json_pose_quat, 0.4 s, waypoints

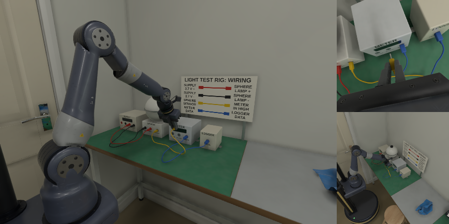R 575 -82 123, 50 -2 -86, -4 -100 0, 12. Base. Camera -133 -486 412, 82 51 -24, 53 -85 -2
{"arm": {"position": [0.575, -0.082, 0.123], "rotation": [0.004, 0.965, -0.018, 0.261], "gripper": 0.012}, "base": [0.000, 0.000, 0.000]}

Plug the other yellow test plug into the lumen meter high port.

{"arm": {"position": [0.586, -0.077, 0.119], "rotation": [-0.001, 0.965, -0.002, 0.261], "gripper": 0.000}}
